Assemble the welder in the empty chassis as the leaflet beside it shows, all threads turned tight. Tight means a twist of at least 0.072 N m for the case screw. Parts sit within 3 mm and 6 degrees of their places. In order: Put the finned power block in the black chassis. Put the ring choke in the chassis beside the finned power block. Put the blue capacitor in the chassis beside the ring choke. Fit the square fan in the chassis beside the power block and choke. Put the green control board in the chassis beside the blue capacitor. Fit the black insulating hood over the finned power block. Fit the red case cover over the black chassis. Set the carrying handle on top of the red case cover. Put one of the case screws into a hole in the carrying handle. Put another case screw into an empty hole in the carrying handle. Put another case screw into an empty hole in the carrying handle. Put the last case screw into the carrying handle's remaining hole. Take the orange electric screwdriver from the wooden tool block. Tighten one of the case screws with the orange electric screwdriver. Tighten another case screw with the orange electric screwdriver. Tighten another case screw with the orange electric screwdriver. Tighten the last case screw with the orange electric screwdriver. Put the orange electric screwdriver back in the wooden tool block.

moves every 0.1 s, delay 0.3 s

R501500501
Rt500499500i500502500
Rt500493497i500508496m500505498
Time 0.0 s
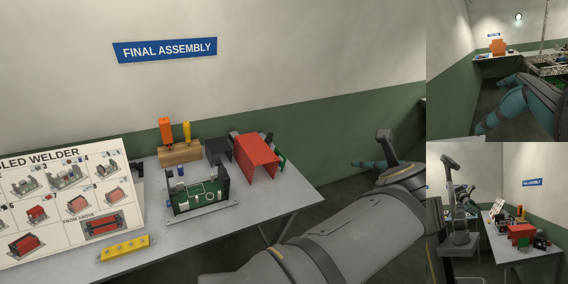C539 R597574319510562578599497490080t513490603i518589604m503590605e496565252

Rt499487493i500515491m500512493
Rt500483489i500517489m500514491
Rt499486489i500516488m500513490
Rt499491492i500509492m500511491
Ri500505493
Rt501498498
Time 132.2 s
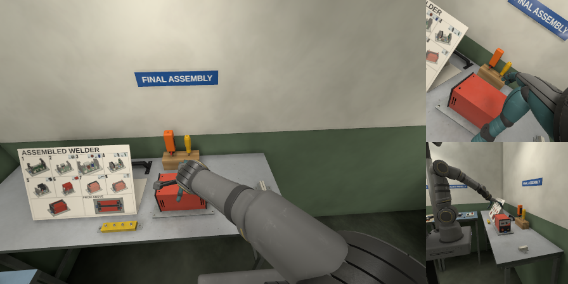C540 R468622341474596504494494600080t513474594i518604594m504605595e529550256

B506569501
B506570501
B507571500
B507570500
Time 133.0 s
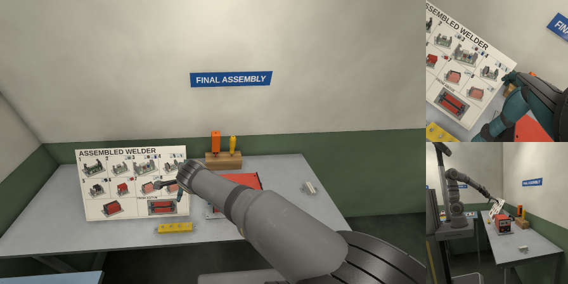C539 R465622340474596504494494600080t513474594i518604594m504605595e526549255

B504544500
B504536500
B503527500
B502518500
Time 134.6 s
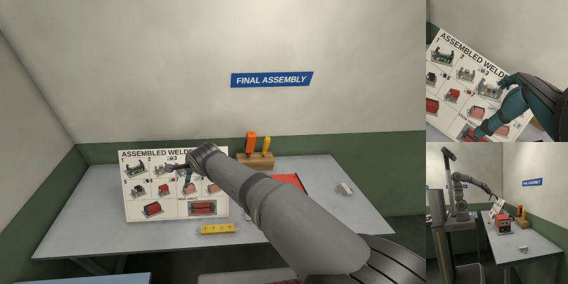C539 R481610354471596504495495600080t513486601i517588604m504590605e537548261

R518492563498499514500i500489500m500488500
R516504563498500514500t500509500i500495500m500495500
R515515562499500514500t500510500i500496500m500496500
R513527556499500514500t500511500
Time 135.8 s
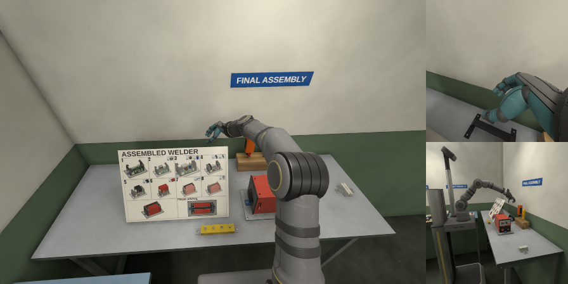C540 R497621408431573496494500600041t513511605i518565605m504566605e541565310

R499543502
R495542500
R492541499
R490534499
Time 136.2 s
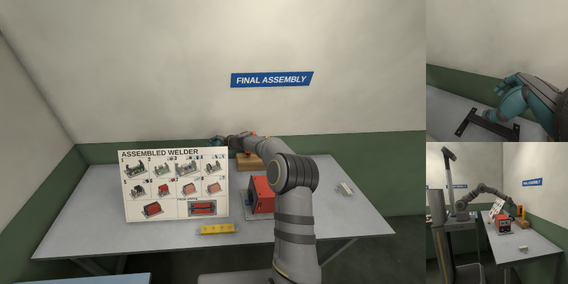C540 R498640412429571495494500600042t513512605i517567605m504567605e545575318

R491526499
R495515499
hold
hold
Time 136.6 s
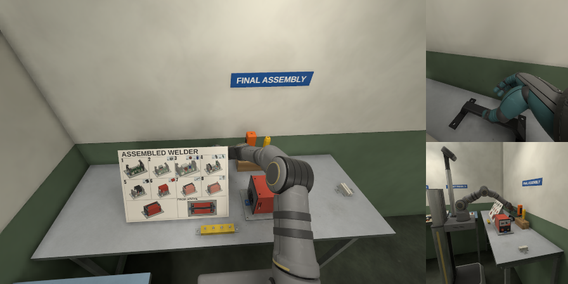C540 R495655411429571495494500600042t513512605i517567605m504567605e547583323

hold
R500499500
hold
hold
hold
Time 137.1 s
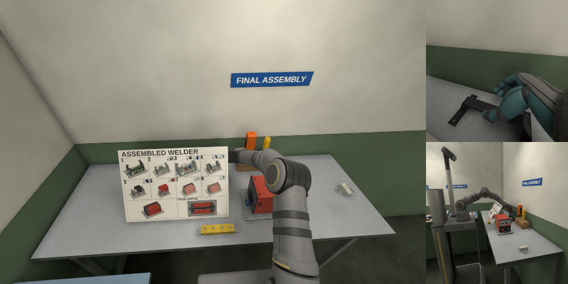C540 R494659411429571495494500600042t513512605i517567605m504567605e548585324

hold
R500499499
hold
hold
R500499500
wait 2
R500508499
R499516499
R497522499
R496520500
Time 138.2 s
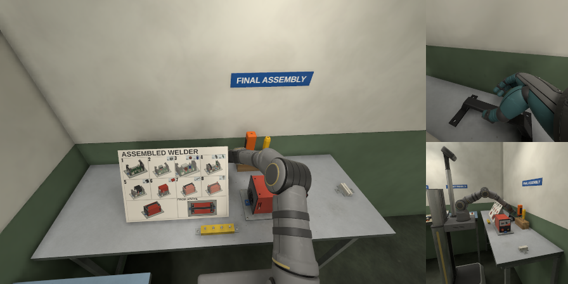C540 R493659411429571496494500600042t513512605i517567605m504567605e548585324

R496514499
hold
hold
hold
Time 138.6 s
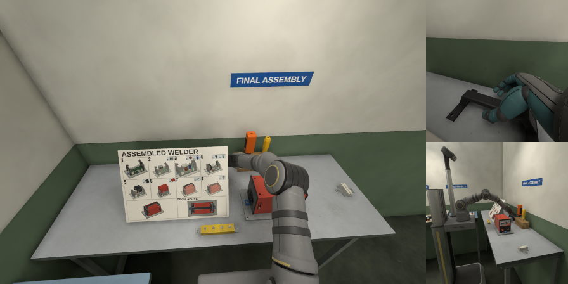C540 R492666411430571495494500600042t513512605i517567605m504567605e549589325

hold
Rt500505500i500495500m500495500
hold
Rt500505500i500495500m500495500
Rt500505500i500495500m500495500
Rt500505500i500495500m500495500
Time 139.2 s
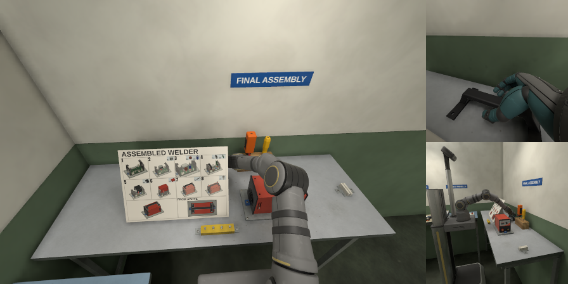C540 R492667411429571496494500600042t513512605i517567605m504567605e549590326

Rt500505500i500495500m500495500
Rt500505500i500495500m500495500
Rt500505500i500495500m500495500
Rt500505500i500495500m500495500
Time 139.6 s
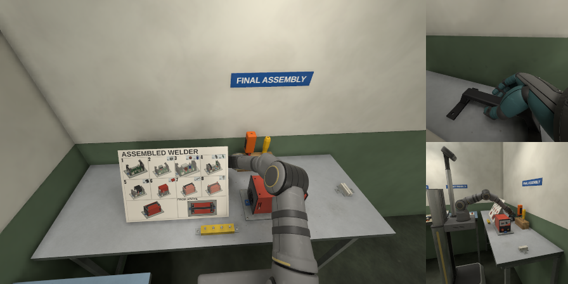C540 R492667411429571496494500600029t513518605i517560605m504560605e549590326

Rt500502499i500498500m500499500
Rt500508498i500495499m500498499
Rt501514495i500492497m500497498
Rt501516495i500491497m500496498
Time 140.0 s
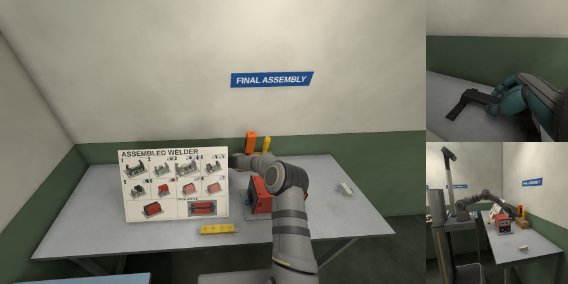C540 R492667411429571496494500600019t513523605i517554606m504555606e549590326

Rt501516495i500490497m500494498
hold
hold
R501496500
R501492500
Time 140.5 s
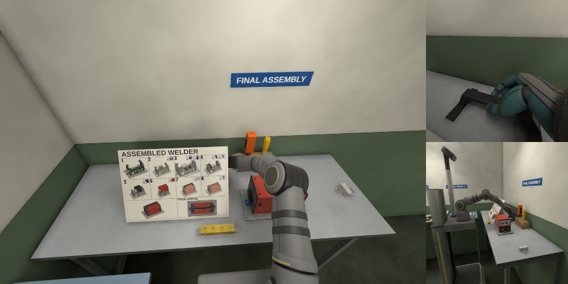C540 R492667411429571496494500600017t513524604i518554605m504555605e549590326

R501488500
R500486500
R500487500
hold
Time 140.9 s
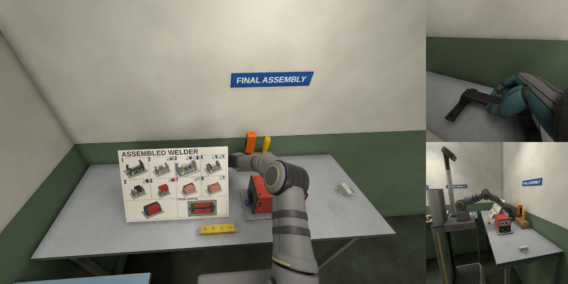C540 R492665411429571496494500600017t513524604i518554606m504554605e549590326

hold
hold
hold
hold
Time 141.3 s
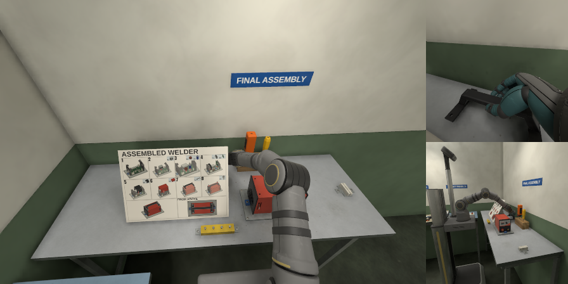C540 R492662411429571496494500600017t513524604i518554606m504554605e548587325

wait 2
R501491500
R501482500
R502472499
R503467499
R504464499t502515496
R506463499
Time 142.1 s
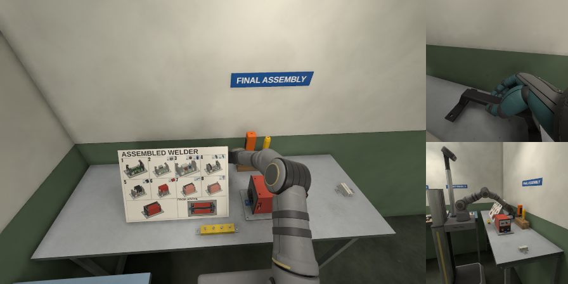C540 R492658411429571496494500600017t513524604i518554606m504554605e547585324

R508463499
R510464499
R511463498
R514461497
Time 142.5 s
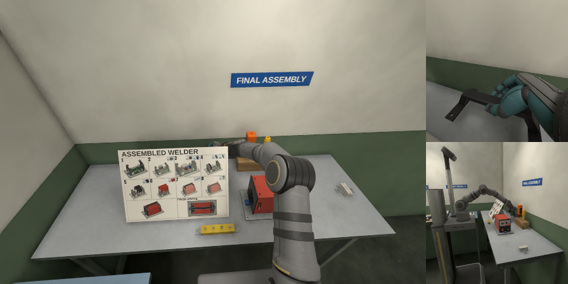C540 R494646410430571496494500600017t513524605i518553606m504554605e546578320

R519455496
R525449495
R531446493
R536446491
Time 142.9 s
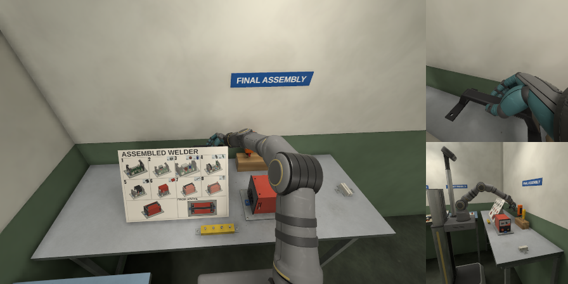C540 R498632410430571496494500600017t513524605i518553606m504554605e545571315

R541448488
R545451485500500500500t502516495i499489496
R549458481
R552464478500501500500
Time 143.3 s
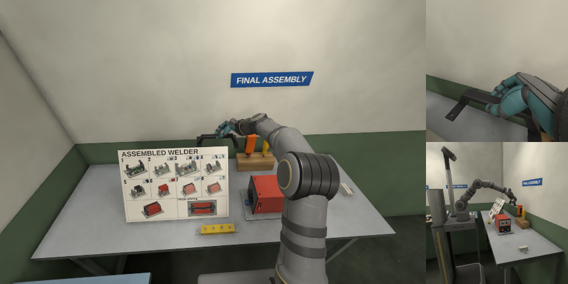C540 R509614407430571496494500600017t513524605i518553606m504554605e546564308

R553473474
R553482471
R552494466
R551505462500500500500
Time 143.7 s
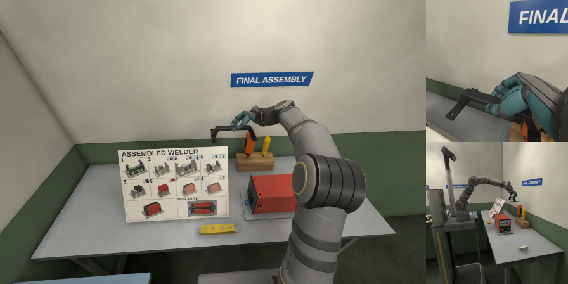C540 R523601402430571496495500600017t513524605i518553605m504554605e549559300

R547517459
R542527458
R537536459
R533542460
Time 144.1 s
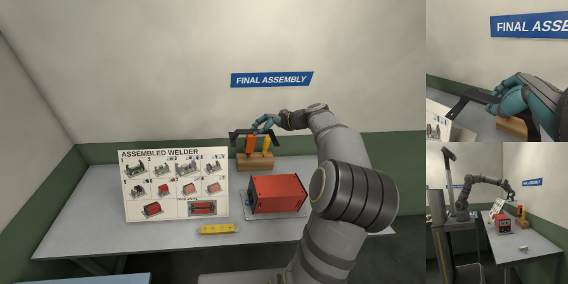C540 R544598388430571497496500600017t513524605i518553605m504554605e552555292

R529546462
R526548465
R523545470
R519540476499500500500
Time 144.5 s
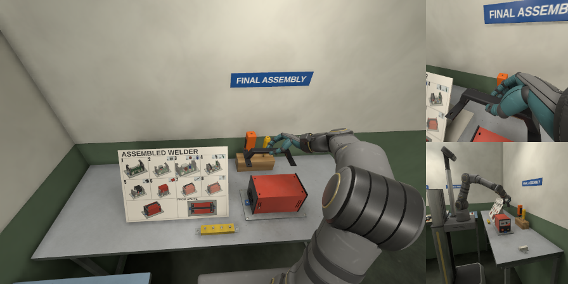C540 R557610374429571497496499600017t513524605i518553605m504554605e554553287

R514532485
R508524492
R504514498
hold
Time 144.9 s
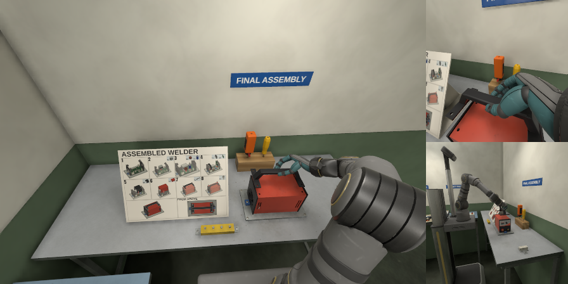C540 R565626363429571497496500600017t513524605i518553605m504554605e558554287

hold
hold
hold
hold
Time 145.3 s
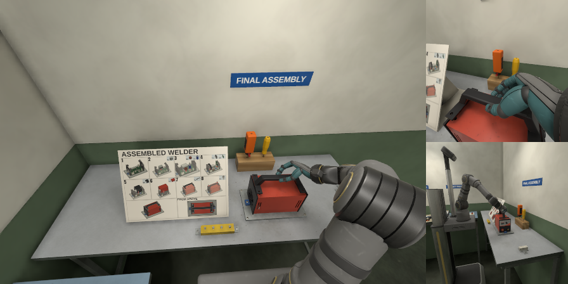C540 R566631362429571497496500600017t513524605i518553605m504554605e561556288

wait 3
R501500500501500499500
R502500501501499498500
R503501502501498497500
R502502502
R502503501500498498500
R501504501
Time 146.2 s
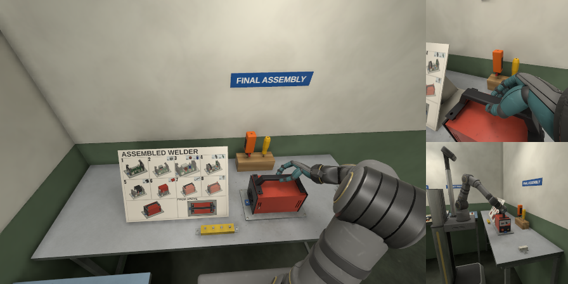C540 R567631362430572497495499600017t513524605i518553605m504554605e560556288

R500504500
R499504500500500501500
R499504500500500502500
R500504501500500503500
